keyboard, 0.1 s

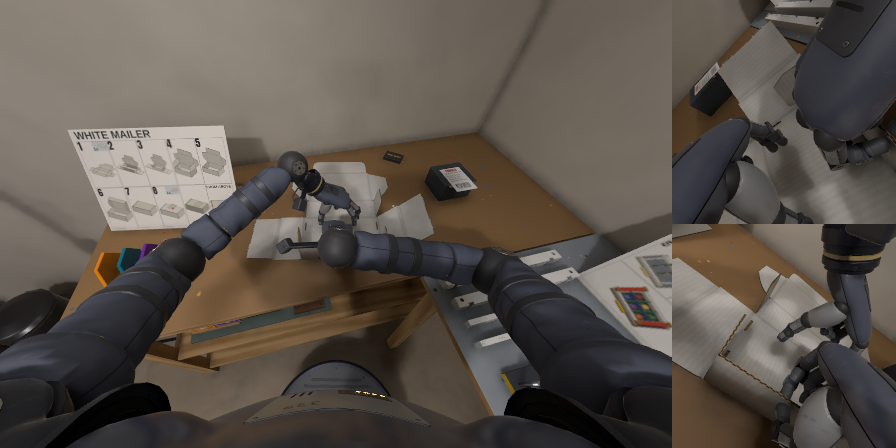R -16 531 331, -1 100 5, -1 -5 100, 0, tips 17 34 107, 20 48 105, 7 45 63, -10 43 56, -22 41 51. L 4 530 429, 1 100 1, -100 1 -4, 84, tips 16 2 125, 24 -97 126, 6 -97 125, -10 -40 66, -21 -39 59. Base. Head 1 52. Camera 586, 0 79 62, 100 0 0

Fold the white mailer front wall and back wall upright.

L> a7 r16 w6 i1 q4 l2 x14 thumb 0 -12 0 index 0 6 0 middle 0 4 0 ring 0 0 -2 little 1 0 -2
